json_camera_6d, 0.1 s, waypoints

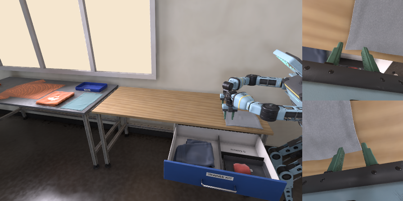R 704 54 1640, 9 90 43, -96 -3 27, 43. L 650 146 1457, 8 91 41, 96 3 -26, 46. Base. Camera 1031, -3 -90 -44
{"right": {"position": [0.704, 0.054, 1.640], "rotation": [-0.254, 0.435, -0.864, -0.963, -0.033, 0.266], "gripper": 0.043}, "left": {"position": [0.650, 0.146, 1.457], "rotation": [0.253, -0.418, 0.873, 0.964, 0.034, -0.263], "gripper": 0.046}, "base": [0.000, 0.000, 0.000]}

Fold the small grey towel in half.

{"right": {"position": [0.700, 0.065, 1.645], "rotation": [-0.255, 0.435, -0.864, -0.963, -0.036, 0.266], "gripper": 0.043}, "left": {"position": [0.648, 0.160, 1.466], "rotation": [0.253, -0.420, 0.872, 0.964, 0.036, -0.262], "gripper": 0.042}, "base": [0.000, 0.000, 0.000]}
